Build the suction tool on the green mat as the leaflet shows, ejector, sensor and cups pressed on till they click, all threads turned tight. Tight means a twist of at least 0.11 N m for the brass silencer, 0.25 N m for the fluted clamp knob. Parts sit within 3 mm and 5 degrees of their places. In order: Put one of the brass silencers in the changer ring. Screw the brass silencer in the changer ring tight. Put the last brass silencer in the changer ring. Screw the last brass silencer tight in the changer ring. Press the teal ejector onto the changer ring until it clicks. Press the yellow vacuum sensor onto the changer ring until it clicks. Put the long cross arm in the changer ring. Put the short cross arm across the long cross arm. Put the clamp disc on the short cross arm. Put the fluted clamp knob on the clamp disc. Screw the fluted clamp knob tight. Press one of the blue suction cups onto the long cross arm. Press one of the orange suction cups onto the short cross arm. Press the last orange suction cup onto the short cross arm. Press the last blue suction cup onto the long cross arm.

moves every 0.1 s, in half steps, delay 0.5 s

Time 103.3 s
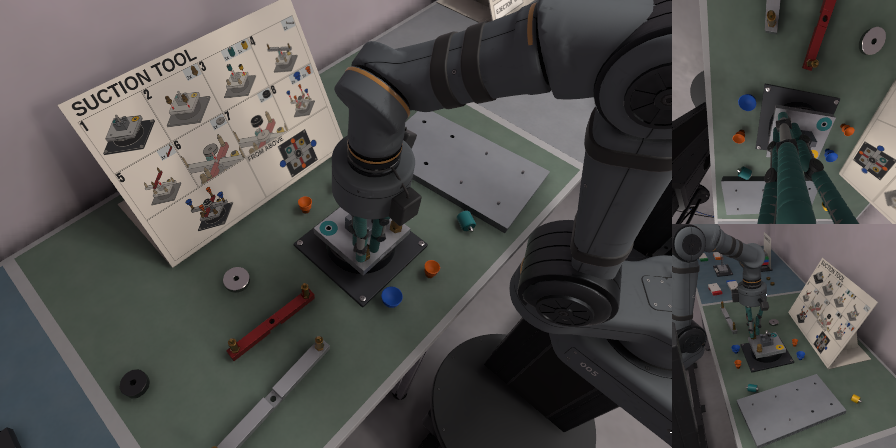C554 R514644343500600500400500504016e563548320

R499500498500612500500
R499500498500614500500
R499500498500614500500
R499500498500614500500
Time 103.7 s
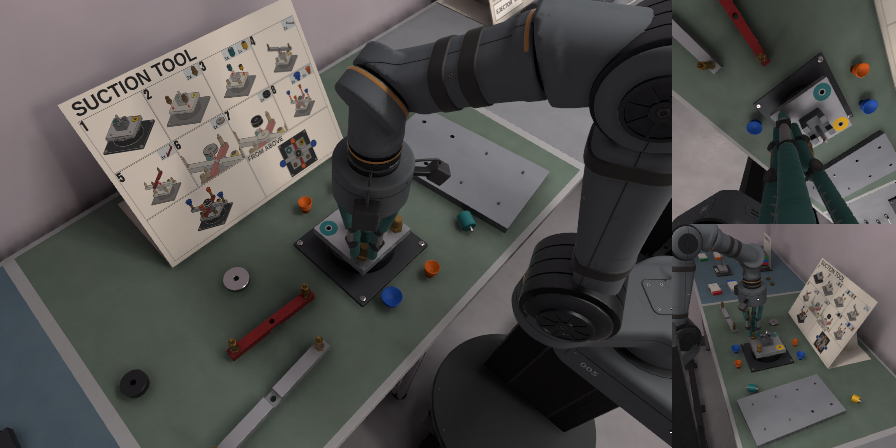C554 R514644343500600500437500578016e561548317

R499500498500612500500
R499500498500612500500
R499500498500614500500
R499500498500614500500
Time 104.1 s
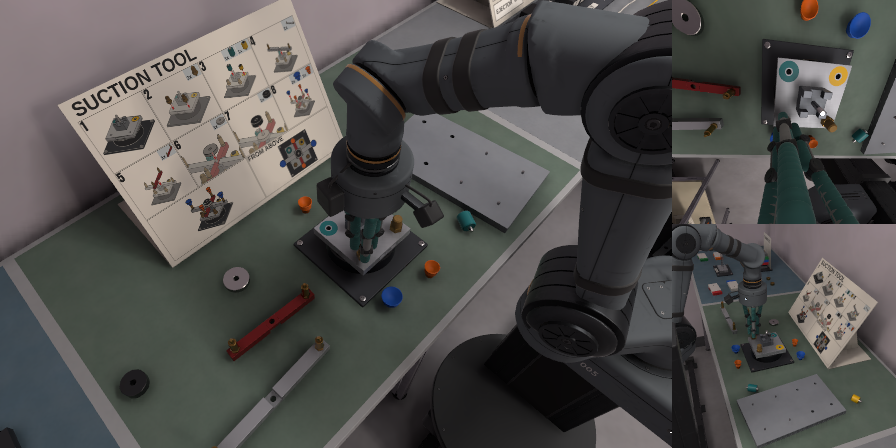C554 R514644343500600500527500596016e560549315

R499500498500614500500
R499500498500614500500
R499500498499612498500
R499500498499612498500
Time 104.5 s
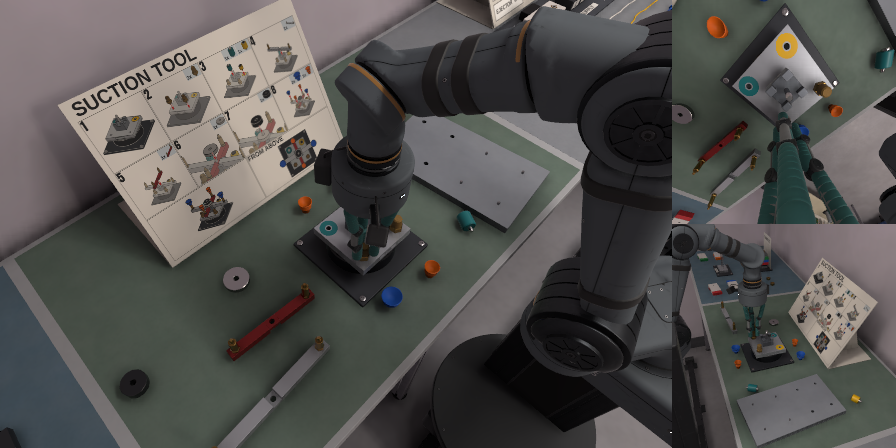C554 R514644343500600500585500553016e559549312

R499500498500614500500
R499500498500614500500
R499500498500612500500
R499500498499612498500
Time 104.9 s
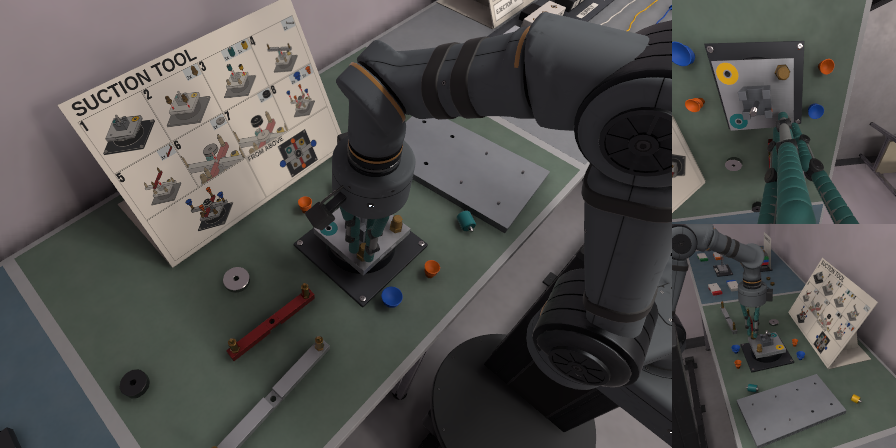C554 R514644343499600500596501471016e559550311

R499500498499614498500
R499500498500612500500
R499500498500580500500
R499500498500534500500
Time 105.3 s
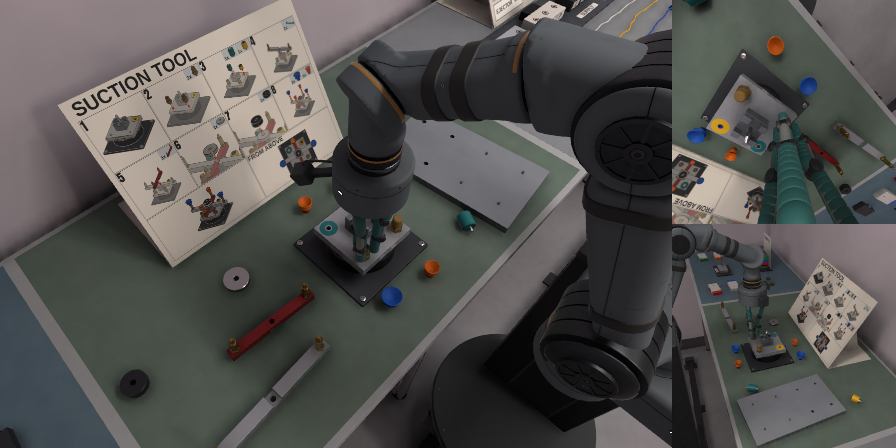C554 R514644343500600500542500409016e558551310

hold
R500500500500500500500
R500500500499500498510
R500500500499500498506
